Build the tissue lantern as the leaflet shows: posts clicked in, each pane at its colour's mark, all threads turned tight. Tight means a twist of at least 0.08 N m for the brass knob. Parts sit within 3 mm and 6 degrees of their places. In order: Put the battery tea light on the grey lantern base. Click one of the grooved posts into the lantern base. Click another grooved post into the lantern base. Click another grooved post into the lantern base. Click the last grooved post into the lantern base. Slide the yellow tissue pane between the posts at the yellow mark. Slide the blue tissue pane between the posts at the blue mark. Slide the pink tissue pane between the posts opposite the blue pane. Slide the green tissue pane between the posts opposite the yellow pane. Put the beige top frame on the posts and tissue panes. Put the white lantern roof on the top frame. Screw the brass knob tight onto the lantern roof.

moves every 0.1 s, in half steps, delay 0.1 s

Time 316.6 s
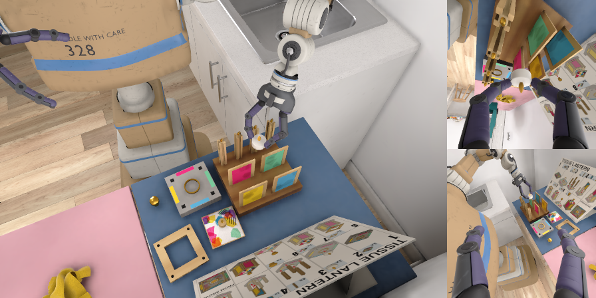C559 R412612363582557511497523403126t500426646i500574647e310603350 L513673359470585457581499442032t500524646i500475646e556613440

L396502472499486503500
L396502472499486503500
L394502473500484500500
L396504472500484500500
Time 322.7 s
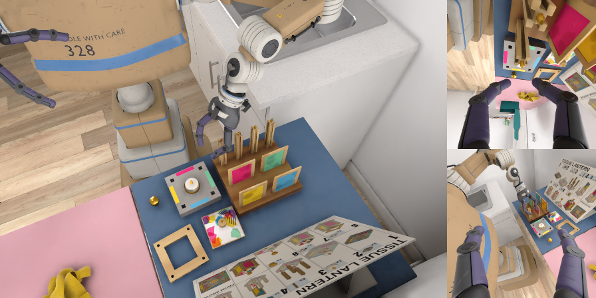C559 R412612363582556511497523403126t500426646i500574647e310603350 L483678358459585466563500423036t500527646i500474646e551613416

L532464527500534500500
L528470525500530500500
L516486518500520500500
L508502509500510500500
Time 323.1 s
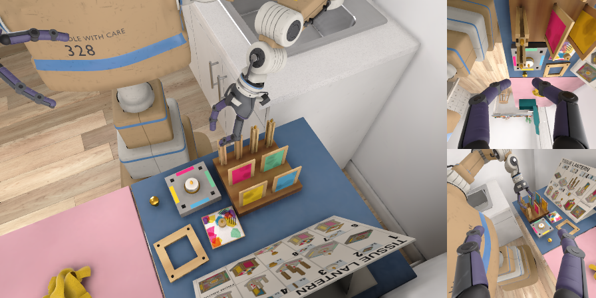C559 R412612363582556511497523403126t500426646i500574647e310603350 L490671363452584476544500410036t500527646i500474646e554611425

L500510504502504499500
L499506503
L499502503
L500502504499502498500
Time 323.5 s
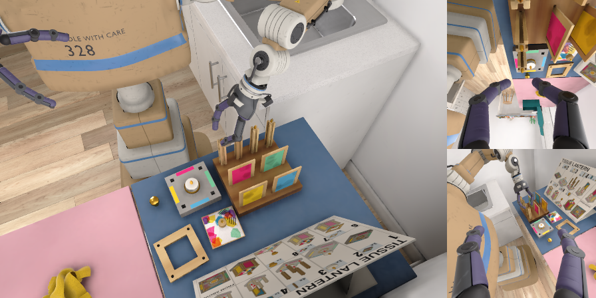C559 R412612363582556511497523403126t500426646i500574647e310603350 L491673364451585478541500409036t500527646i500474646e554611425

L499500503
L498498501500500500500
hold
hold
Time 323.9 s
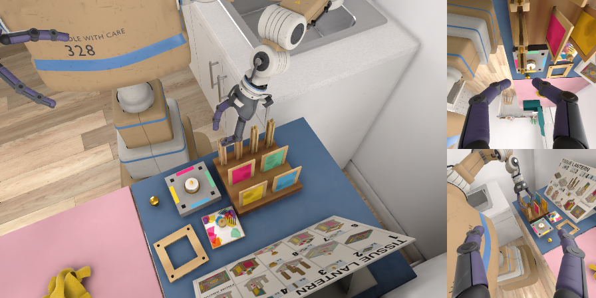C559 R412612363582556511497523403126t500426646i500574647e310603350 L491673364451585478540500409036t500527646i500474646e554611425

hold
hold
hold
L497498502
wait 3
L501510502t500495500i500505500
L503522501502500499500
L503528501i500505500
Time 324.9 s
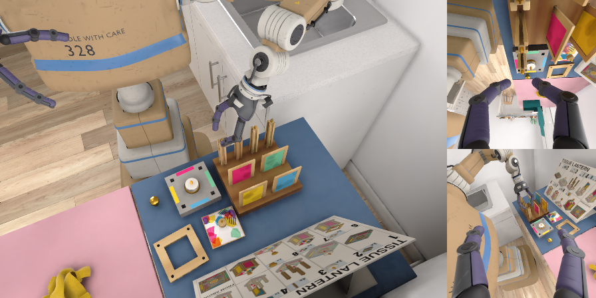C559 R412612363582556511497523403126t500426646i500574647e310603350 L491675364451585478540500408035t500526646i500474646e554612425

L500530500t500496499i500507498
L499522503t500487495i500519493
L499514503t500496499i500506498
L498506501t500503501i500495502
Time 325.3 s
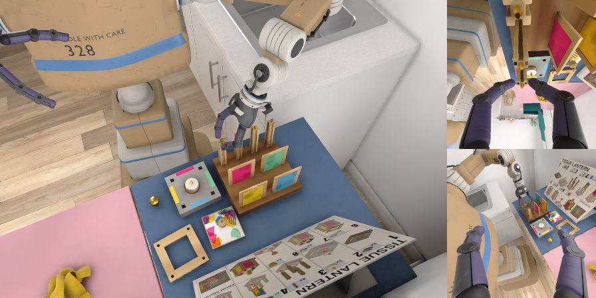C559 R412612363582556511497523403126t500426646i500574647e310603350 L491681364452585479540501408017t500518645i500484645e554614424

Lt500506502i500492503
Lt500505502i500493503
Lt500497501i500503501
hold
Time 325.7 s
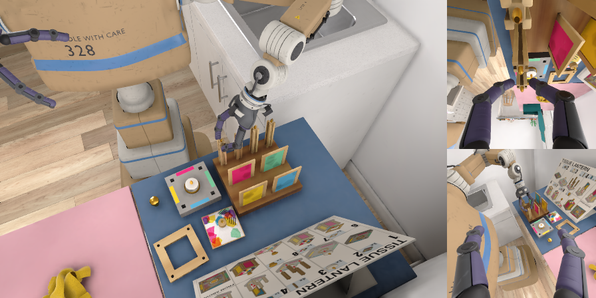C559 R412612363582556511497523403126t500426646i500574647e310603350 L491682364452585479540500409026t500522646i500479647e554615424

Lt500494500i500506500
Lt500494500i500506500
Lt500494500i500506500
Lt500493497i500511496
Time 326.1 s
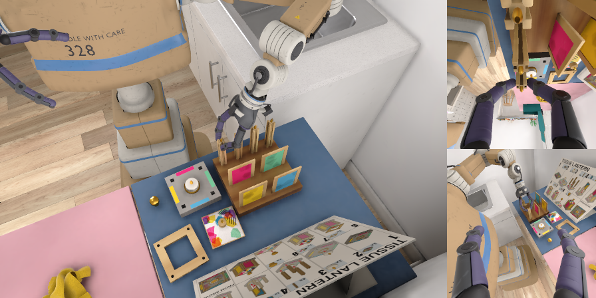C559 R412612363582556511497523403126t500426646i500574647e310603350 L491682364452585479540500409016t500516647i500484647e554615424

Lt500480490i500531483
Lt500469480i500545467
Lt500466477i500548462
Lt500465477i500548462
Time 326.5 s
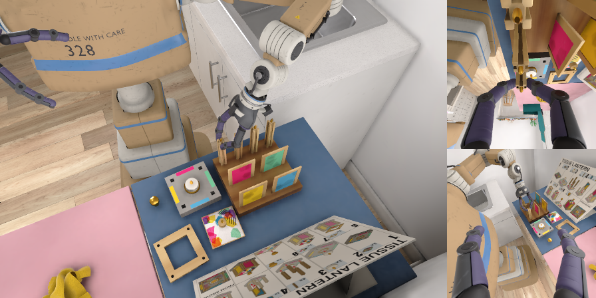C559 R412612363582556511497523403126t500426646i500574647e310603350 L491682364452585479540500409011t500514646i500486646e554615424

Lt500466478
Lt500467479
hold
L499494503
L499478503
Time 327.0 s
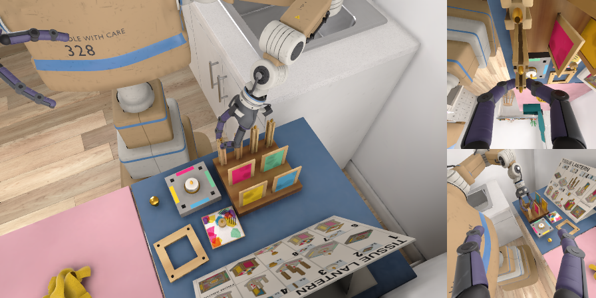C559 R412612363582556511497523403126t500426646i500574647e310603350 L491682364452585479540501409010t500513645i500486646e554615424

L497460499
L486450485e497474481
L472452471e484470458
L454462451500498500500
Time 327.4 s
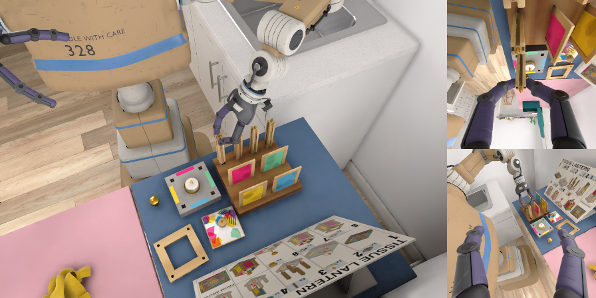C559 R412612363582556511497523403126t500426646i500574647e310603350 L489674362452585479541500409010t500512645i500486646e553611423

L440470434
L433474426498498501500
L432476425
L433482426497496499500
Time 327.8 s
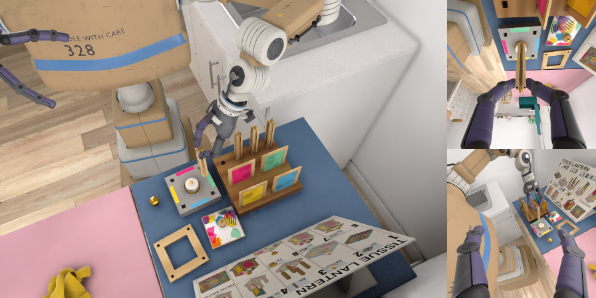C559 R412612363582557511497523403126t500426646i500574647e310603350 L477668347452585478542501409010t500512645i500486646e546607407

L437490429
L449516443
L461542458498498501500
L481548479
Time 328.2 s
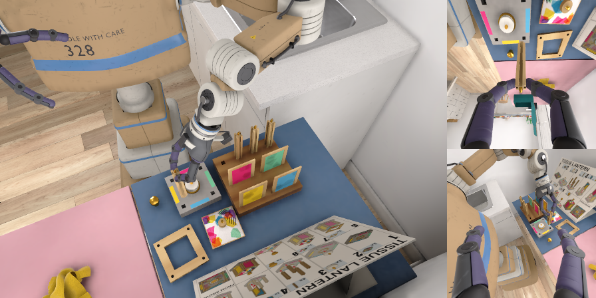C559 R412612363582556511497523403126t500426646i500574647e310603350 L464670332452585478543500410010t500512645i500486646e534606391

L494540494
L501526502
L499512503
hold
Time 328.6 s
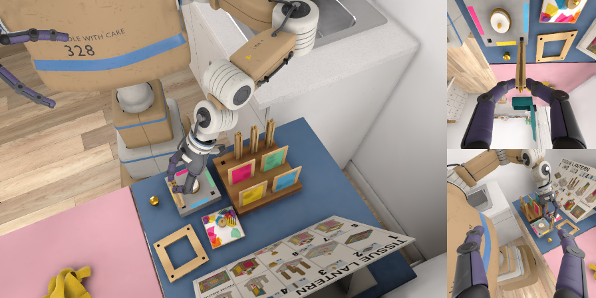C559 R412612363582556511497523403126t500426646i500574647e309603350 L462677330452585477543500410010t500512645i500486646e531611388

L501500502
hold
hold
L500498504
hold
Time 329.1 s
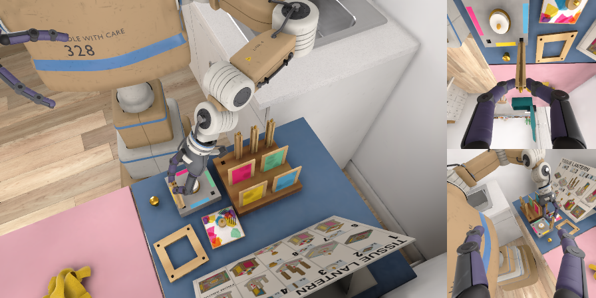C559 R412612363582556511497523403126t500426646i500574647e309603350 L463678330452585477543500410010t500512645i500486646e531612388

hold
L503498501503502501500
L504500500
L506502498504502500500
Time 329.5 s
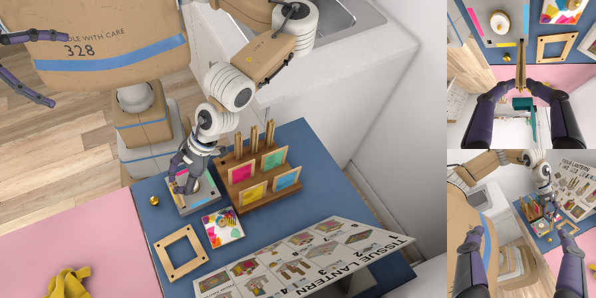C559 R412612363582556511497523403126t500426646i500574647e309603350 L463678330452585478543501410010t500512645i500486646e531612388

L506504501506504501500
hold
L501500502
L501500502
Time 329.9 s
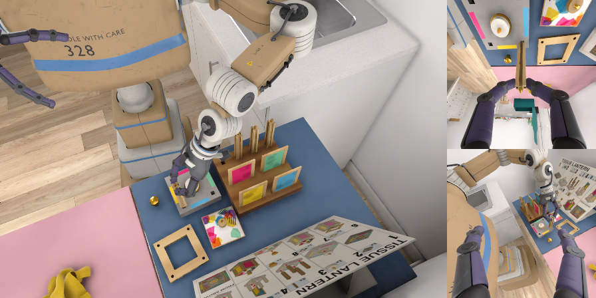C559 R412612363582556511497523403126t500426646i500574647e309603350 L464679330451585481541504409010t500512645i500486646e530612387

L499502503
L499506503
L499508503
hold
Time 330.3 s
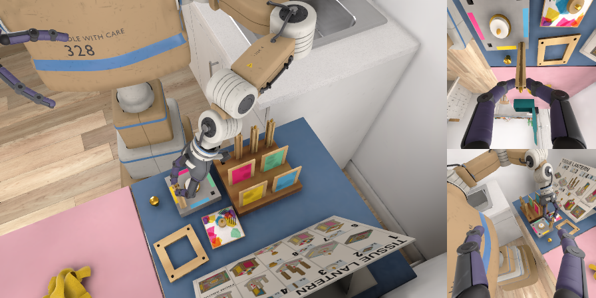C559 R412612363582556511497523403126t500426646i500574647e309603350 L464681330451585481541503409010t500512645i500486646e530612387

hold
L499498503
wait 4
L502498503
hold
hold
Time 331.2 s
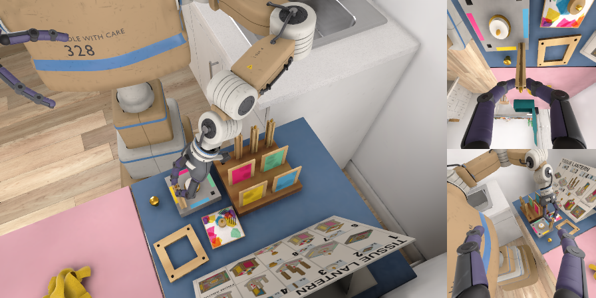C559 R412612363582556511497523403126t500426646i500574647e309603350 L464681330451585481541503409010t500512645i500486646e530613387

hold
L499504503e496498498
L499514503e497502495
L499520503
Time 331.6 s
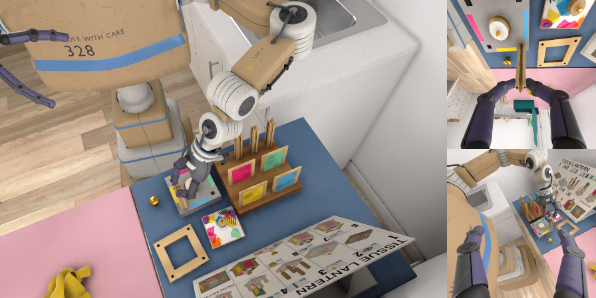C559 R412612363582556511497523403126t500426646i500574647e310603350 L464683330451585481541503409010t500512645i500486646e530613387

L502522503
L503522505
hold
L500508504
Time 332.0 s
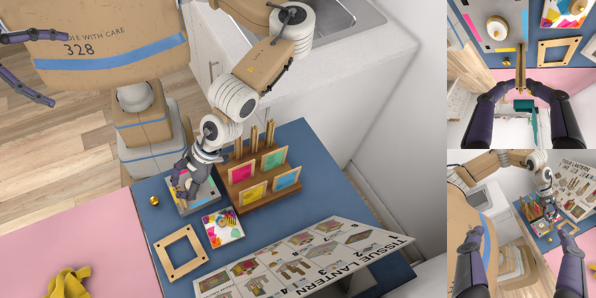C559 R412612363582556511497523403126t500426646i500574647e309603350 L464683329450584480541503409009t500512645i500486646e530614387

L502496506
L500494504
L500492504
Lt500469480i500546466
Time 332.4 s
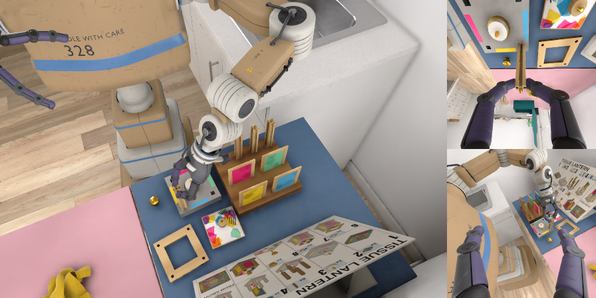C559 R412612363582556511497524403126t500426646i500574647e309603350 L464683329451585481541504409009t500512645i500486646e530613387

Lt500473485i500540474
L500494504500500500500t500471482i500543470
Lt500468479i500547465
Lt500466478i500548463
hold
Lt500474485i500539475
L501496502t500491496i500515494
L501498502t500501500i500499500
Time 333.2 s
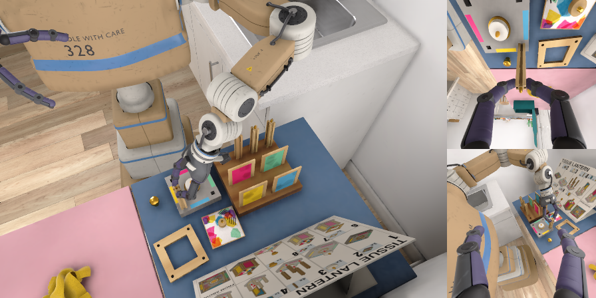C559 R412612363582556511497523403126t500426646i500574647e309603350 L464683330451585481541504409010t500513645i500486646e530613387

L500498504t500503500i500497500
L500496504t500504500i500496500
L500476504t500506500i500495500
L504456507t500506500
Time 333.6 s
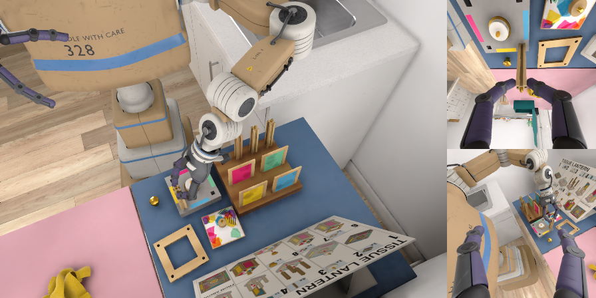C559 R412612363582556511497523403126t500426646i500574647e309603350 L464682330451585481541504409018t500517645i500483647e530613387

L517454520498500501500t500503501
L535462539498500504500
L555474560495500508500
L569486574494500509500
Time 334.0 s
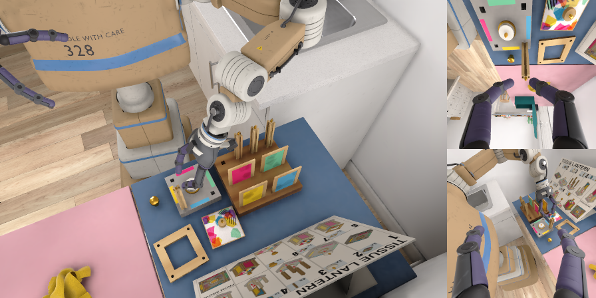C559 R412612363582556511497524403126t500426646i500574647e309603350 L469673335449584479541503409026t500521646i500479647e535609392

L576492580494502509500
L576492580497502509500
L574492581497502509500
L574492581494502509500
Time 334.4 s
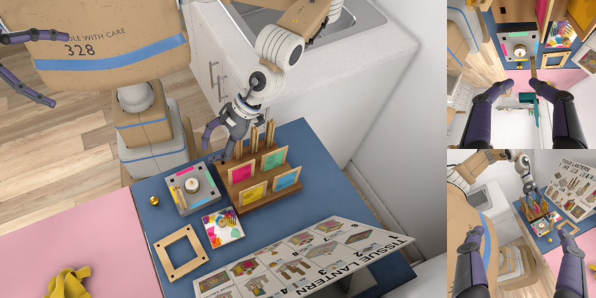C559 R412612363582556511497523403126t500426646i500574647e309603350 L486672352444579476541501409025t500521646i500479647e550612414

L571492576495500508500
L562494567497500507500
L541504545498502504500
L521514525499502503500
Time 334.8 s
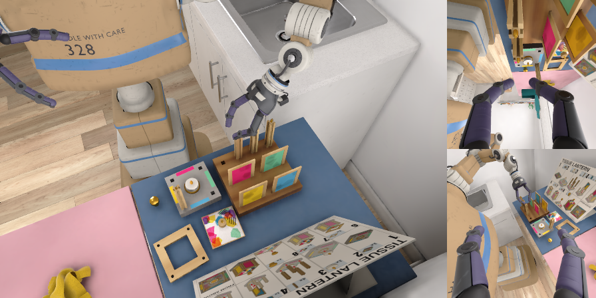C559 R412612363582556511497523403126t500426646i500574647e309603350 L500671367440575472541500409025t500521646i500479647e556614439

L507514510
L502506506500500500500
L500500504
L499500503
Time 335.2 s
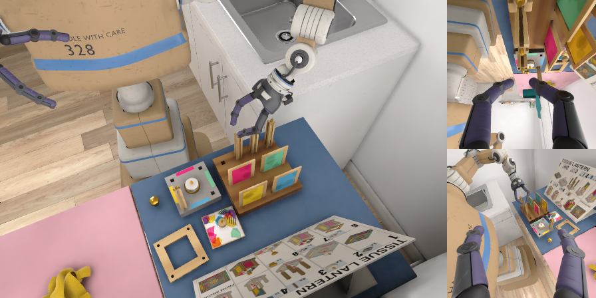C559 R412612363582556511497524403126t500426646i500574647e310603350 L502673369439574473540500409025t500521646i500479647e556615443

hold
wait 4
L497496502
hold
L496496500
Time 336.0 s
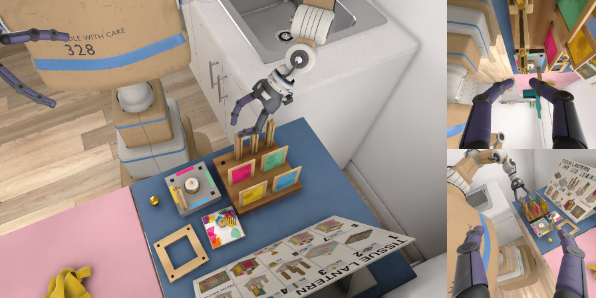C559 R412612363582556511497523403126t500426646i500574647e309603350 L502674369439574473540500409025t500521646i500479647e556615443

hold
hold
L503510501
L504524500
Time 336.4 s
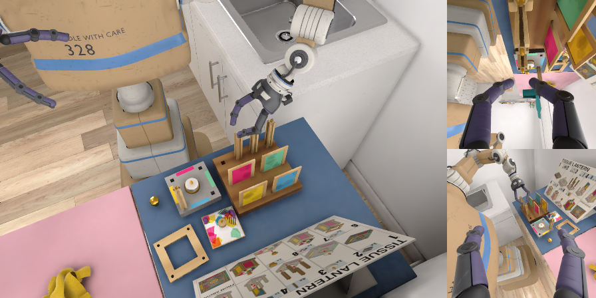C559 R412612363582556511497523403126t500426646i500574647e309603350 L502674369439574473540500409025t500521646i500479647e556615443

L502530499
L500530500
L498522501
L498514504
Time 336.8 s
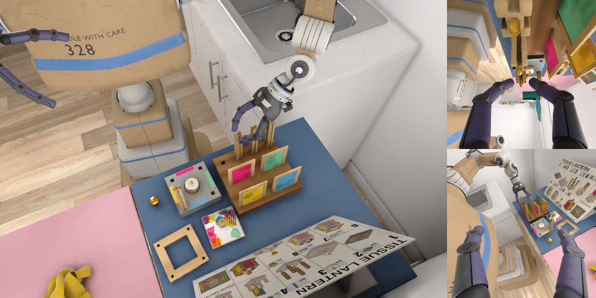C559 R412612363582556511497523403126t500426646i500574647e309603350 L503681369439574473540500408025t500521646i500479647e556617442

L498506501
L498500501
hold
Lt500494500i500506500
hold
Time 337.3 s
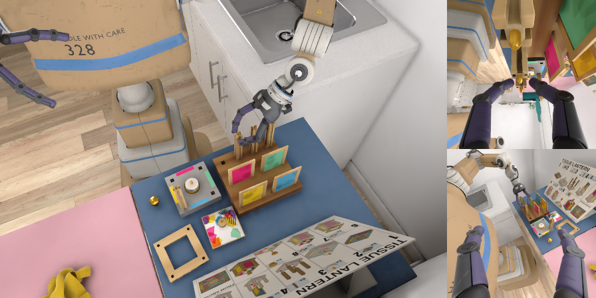C559 R412612363582556511497523403126t500426646i500574647e309603350 L503682369439574473540500409025t500521646i500479647e556617442

Lt500494500i500506500
Lt500494500i500506500
Lt500493497i500511496
Lt500481491i500528486
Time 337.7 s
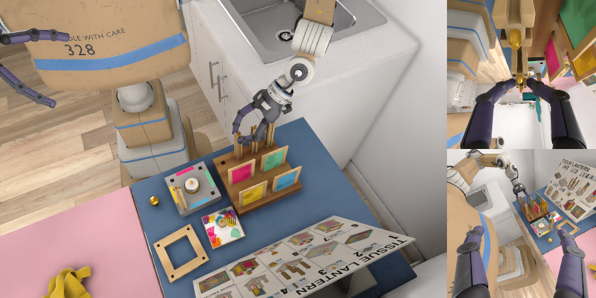C559 R412612363582556511497523403126t500426646i500574647e309603350 L503682369439574473540500409015t500515647i500484648e556617442

Lt500471483i500542472
Lt500468480i500545467
Lt500468479i500546466
Lt500468479i500546465
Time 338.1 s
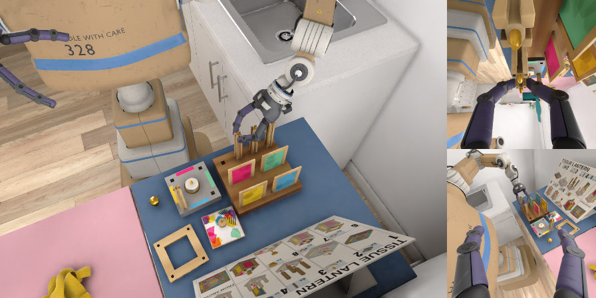C559 R412612363582556511497523403126t500426646i500574647e309603350 L503682369439574473540500409010t500513645i500486646e556617442

Lt500468479i500547464
Lt500467479i500548463
Li500549462
L498494501i500548463
L498480501
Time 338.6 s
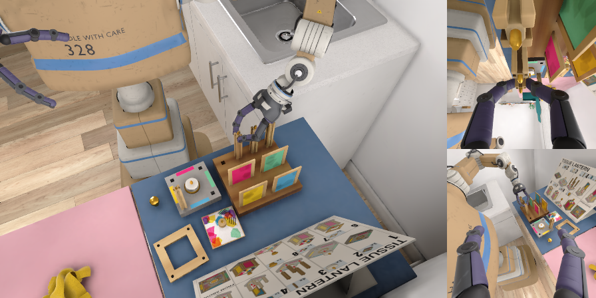C559 R412612363582556511497523403126t500426646i500574647e309603350 L503682369439574473540500409010t500512645i500486646e556617442

L497464502500500500500
L484454498
L467456490
L442470480500498500500
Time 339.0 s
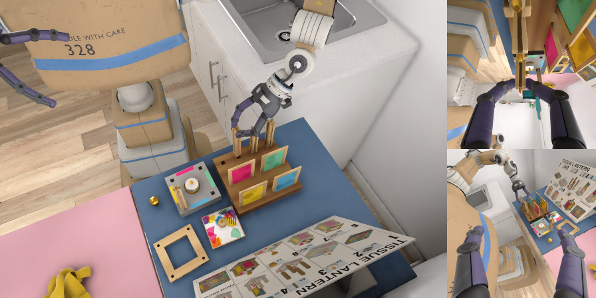C559 R412612363582556511497523403126t500426646i500574647e309603350 L501675368439574473541500409010t500512645i500486646e556616442

L422484475e497490447
L411490469
L408490469500498500500
L404490469
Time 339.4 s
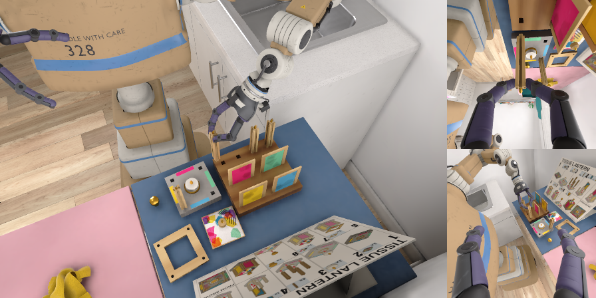C559 R412612363582557511497523403126t500426646i500574647e310603350 L484672362439575473541500409010t500512645i500486646e555614431

L406490468498498501500
L406490468
L409492471498498501500e457492416
L422506475
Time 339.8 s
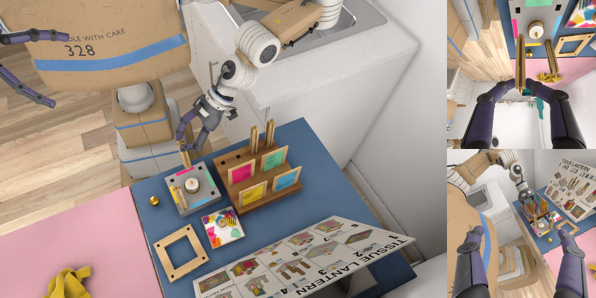C559 R412612363582557511497523403126t500426646i500574647e310603350 L464671355439574472542500409010t500512645i500486646e549614413

L442522480
L467528490498498501500
L487526499
L497518502
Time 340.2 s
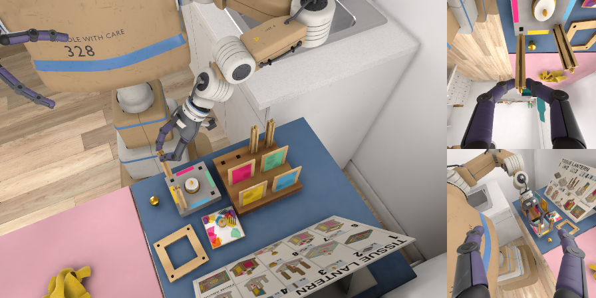C559 R412612363582556511497523403126t500426646i500574647e310603350 L453676351439574471544500410010t500512645i500486646e542615400

L499510503
hold
L499500503
hold
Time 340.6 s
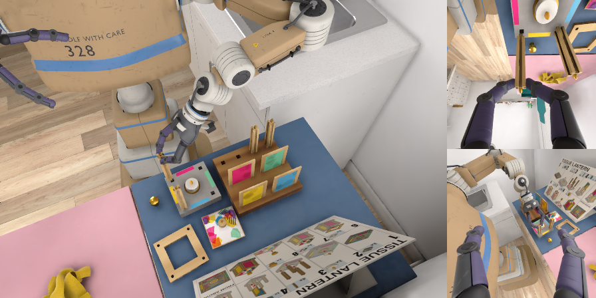C559 R412612363582556511497523403126t500426646i500574647e310603350 L453678351439574470544500410010t500512645i500486646e542617400

L501498502
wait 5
Li500549462
hold
L501498502
hold
hold
L504502500504504500500
L508504497506506498500
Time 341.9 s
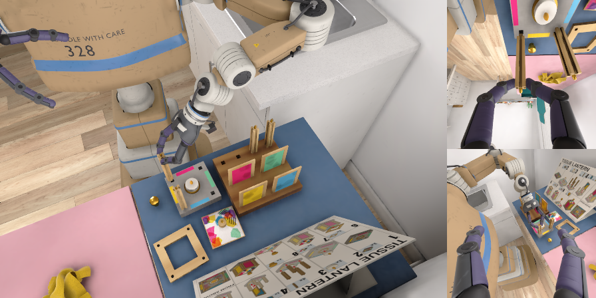C559 R412612363582556511497523403126t500426646i500574647e310603350 L453678350439574471543500410010t500512645i500486646e542618400

L505502497503504501500
L503500501
L501502502500500500500
L499504503
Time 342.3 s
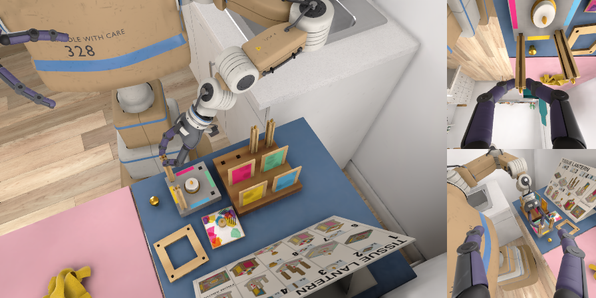C559 R412612363582556511497523403126t500426646i500574647e310603350 L454679350438574474541502409010t500512645i500486646e542618400

L499506503
L499508503
hold
hold
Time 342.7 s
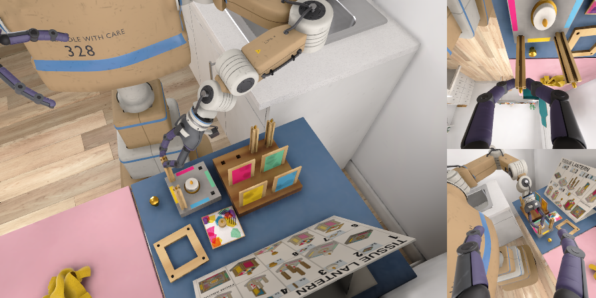C559 R412612363582556511497523403126t500426646i500574647e310603350 L454681350439575474541502409010t500512645i500486646e542619399

hold
L499506503
L499516503
L501520502
L501522502
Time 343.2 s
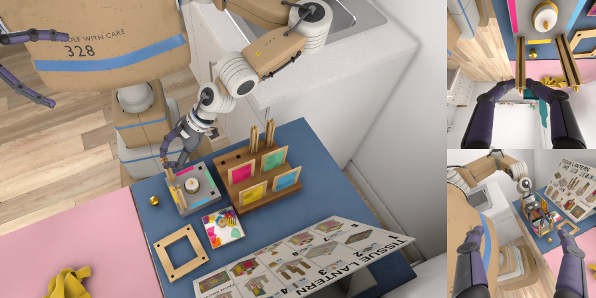C559 R412612363582556511497523403126t500426646i500574647e310603350 L454683350438574474541502409010t500512645i500486646e541620399

L502522503
Lt500467478i500548463
L500508504
L500496504
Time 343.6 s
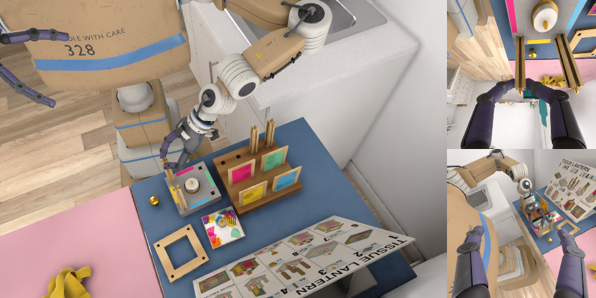C559 R412612363582556511497523403126t500426646i500574647e310603350 L454684350438574474541502409009t500512644i500486646e542621400

L499492503
hold
hold
hold
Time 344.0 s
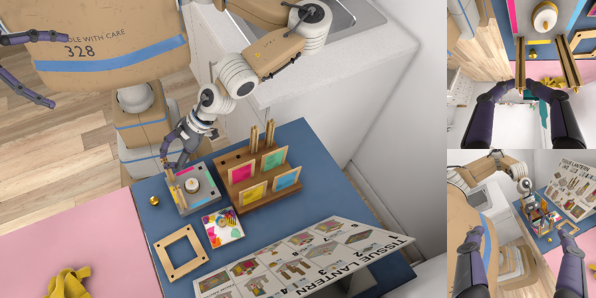C559 R412612363582556511497524403126t500426646i500574647e310603350 L454683350439575475541503409009t500512645i500486646e541620399

hold
L499496503t500474485i500539475
L499498503t500491496i500515494
Lt500501500i500499500
L501494502t500503500i500497500
L501478502t500504500i500496500
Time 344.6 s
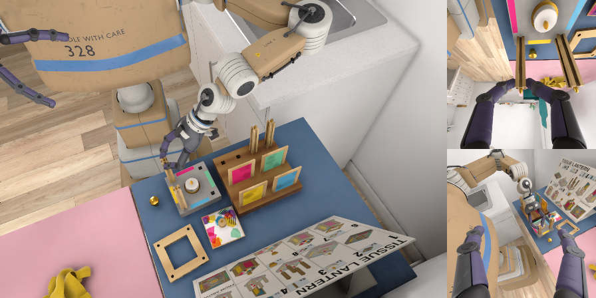C559 R412612363582556511497523403126t500426646i500574647e310603350 L454683350438575474541502409013t500514645i500484647e541620399

L503458505
L520454513i500498500
L542462521t500502500i500498500
L567474530t500503501e537480562
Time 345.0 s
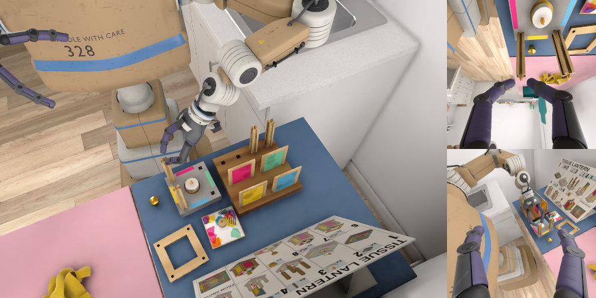C559 R412612363582556511497523403126t500426646i500574647e310603350 L459675352439575474541502409020t500518645i500481647e545616404

L587486539
L597490542498502501500
L597492542t500501500
L597492542499500498500t500501500
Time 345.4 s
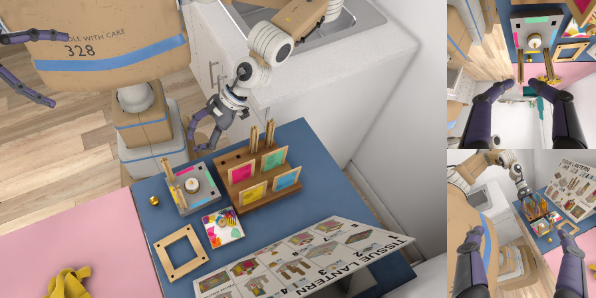C559 R412612363582556511497523403126t500426646i500574647e310603350 L477673359438574474541501409024t500520646i500480647e552614419

L595492541499500498500
L595492541
L597492542
L590492539
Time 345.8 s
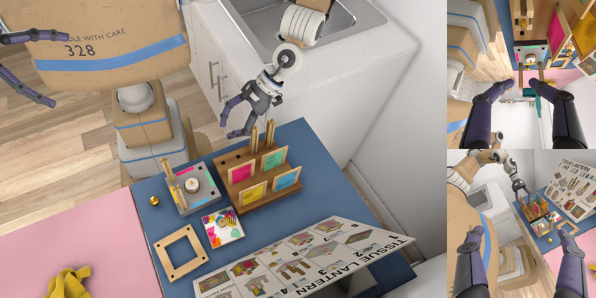C559 R412612363582556511497523403126t500426646i500574647e310603350 L498671368439574473541500409025t500521646i500480647e556615439

L577494534499500498500
L551504524
L525514513
L510514505
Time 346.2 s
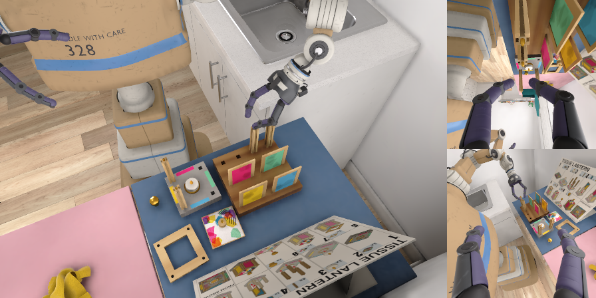C559 R412612363582556511497523403126t500426646i500574647e310603350 L513672374439574472541500409025t500521646i500480647e556615449

L504506502
L499502503
hold
hold
